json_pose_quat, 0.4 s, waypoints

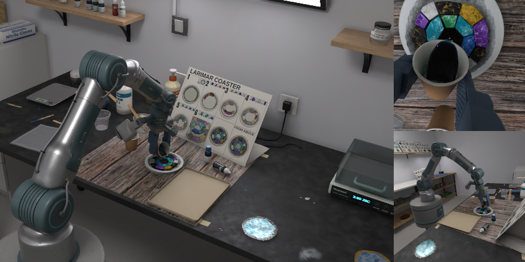R 631 -118 58, 11 16 -98, -84 54 -1, 52. Base. Camera -878 -606 1034, 85 18 -49, 24 -97 5
{"arm": {"position": [0.631, -0.118, 0.058], "rotation": [0.087, -0.480, 0.872, 0.043], "gripper": 0.052}, "base": [0.000, 0.000, 0.000]}

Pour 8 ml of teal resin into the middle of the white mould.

{"arm": {"position": [0.632, -0.116, 0.059], "rotation": [0.026, -0.482, 0.876, 0.005], "gripper": 0.051}}
